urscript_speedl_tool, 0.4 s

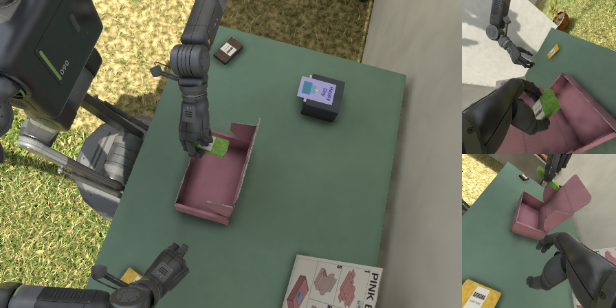R -124 982 44, 0 100 0, 59 0 81, 63, tips 15 8 125, 24 85 125, 6 86 125, -10 40 66, -21 39 60. L -44 908 350, 35 93 -11, 32 -1 95, 45, tips 15 -16 124, 24 -76 125, 7 -76 125, -10 -41 59, -22 -41 54. Base. Camera 1153, 3 94 33, 100 -3 0

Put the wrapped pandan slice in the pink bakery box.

speedl(in_tool([0.000, 0.000, 0.000, 0.00, 0.00, 0.00]), a=5) # right
rq_move(88) # right
set_thumb([0.000, 0.000, 0.000]) # right
set_index([0.000, 0.000, 0.000]) # right
set_middle([0.000, 0.000, 0.000]) # right
set_ring([0.000, 0.000, 0.000]) # right
set_little([0.000, 0.000, 0.000]) # right
speedl(in_tool([0.035, -0.129, 0.223, -0.02, 0.00, -0.07]), a=5) # left
rq_move(175) # left
set_thumb([0.000, 0.000, 0.000]) # left
set_index([0.000, 0.000, 0.000]) # left
set_middle([0.000, 0.000, 0.000]) # left
set_ring([0.000, 0.000, 0.000]) # left
set_little([0.000, 0.000, 0.000]) # left
set_base([0.000, 0.000, 0.000])
